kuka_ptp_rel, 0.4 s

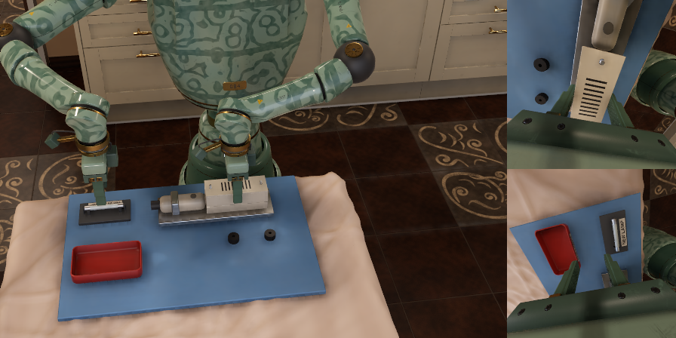R joints 69 59 -74 101 107 -103 -16, 460 -333 918, 0 -1 -100, -100 2 0, 46. L joints 77 5 -100 84 99 -92 20, 412 -32 843, 0 1 -100, -100 2 0, 56. Torso joints 356. Base. Camera 1635 -178 1949, -75 11 -65, 15 99 0

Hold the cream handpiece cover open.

R: PTP_REL {A1 0.07, A2 -0.54, A3 -0.25, A4 0.44, A5 -0.16, A6 -0.15, A7 1.05}
L: PTP_REL {A1 2.64, A2 0.54, A3 0.72, A4 2.36, A5 3.01, A6 -1.95, A7 1.79}
L: GRIP(50.7)
